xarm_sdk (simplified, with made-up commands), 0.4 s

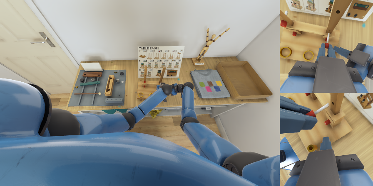R 602 -115 780, 17 61 -77, 97 -24 2, 0. L 586 -61 844, 57 9 -81, 16 -99 0, 12. Base. Camera 90 16 1593, 47 10 -87, 21 -98 0
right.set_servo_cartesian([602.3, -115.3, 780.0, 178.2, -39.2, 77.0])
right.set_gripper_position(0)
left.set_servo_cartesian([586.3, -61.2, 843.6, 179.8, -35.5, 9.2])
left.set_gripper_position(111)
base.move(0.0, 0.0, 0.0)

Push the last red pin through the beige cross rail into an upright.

right.set_servo_cartesian([596.9, -116.3, 765.8, 179.6, -38.1, 76.2])
right.set_gripper_position(2)
left.set_servo_cartesian([589.1, -63.3, 841.5, 180.0, -35.4, 9.1])
left.set_gripper_position(0)
base.move(-0.2, 0.0, 0.0)
